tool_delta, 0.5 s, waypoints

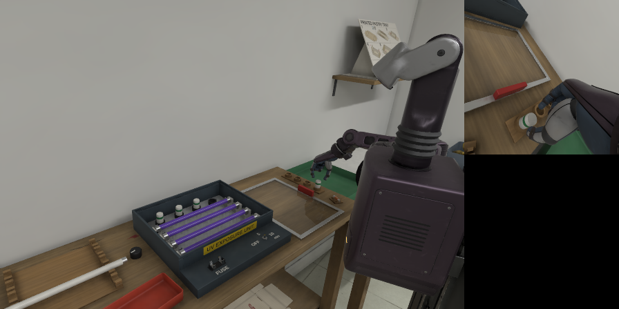R 376 525 1096, 0 100 0, -92 0 40, 21, tips 12 17 104, 13 63 106, 5 36 62, -8 34 56, -18 33 50. Base. Camera 591, 2 38 93, 100 -4 0

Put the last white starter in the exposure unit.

R499502526500500500499t500500500i500500500m500500500r500500500l500500500 B500500500
